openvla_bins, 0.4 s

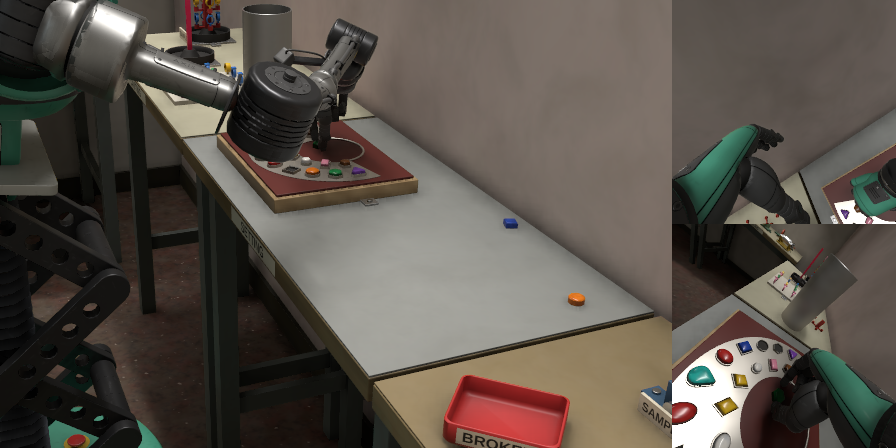R -29 -145 1532, -4 89 45, -31 -44 84, 13, tips 15 27 124, 15 67 125, 6 43 74, -10 40 66, -21 39 59. L 13 -478 1475, -3 91 42, -92 14 -37, 96, tips 15 12 123, 21 -106 124, 4 -106 125, -12 -107 122, -28 -104 102. Base. Camera 563, 3 -91 -42

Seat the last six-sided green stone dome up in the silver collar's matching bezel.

128 128 128 128 128 128 11 128 133 127 128 124 127 128 128 125 128 128 126 128 128 126 128 128 128 128 128 128 255 128 128 128 128 128 128 128 128 128 128 128 128 128 128 128 128 128 128
